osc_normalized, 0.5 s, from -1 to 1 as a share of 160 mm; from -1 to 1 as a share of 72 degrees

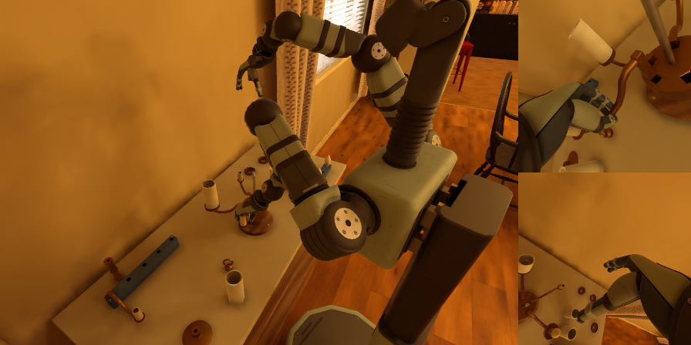R 554 -13 1331, 0 0 -100, 100 0 0, 81, tips 13 -11 103, 20 89 104, 5 90 105, -9 34 55. L 438 133 918, 0 0 -100, -85 -53 0, 7, tips 12 -28 104, 20 -49 105, 5 -48 105, -8 -36 47. Base. Camera -89 561 1642, 58 -55 -60, -70 -72 -2

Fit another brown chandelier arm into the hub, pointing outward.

[0.000, 0.000, 0.000, 0.000, 0.000, 0.000, -1.00, 0.000, 0.000, 0.000, 0.000, 0.000, 0.000, 0.000, 0.000, 0.000, 0.000, 0.000, 0.000, 0.020, -0.001, -0.071, 0.010, -0.018, -0.036, 1.00, 0.000, 0.000, 0.000, 0.000, 0.000, 0.000, 0.000, 0.000, 0.000, 0.000, 0.000, 0.000, 0.000, 0.000, 0.000]
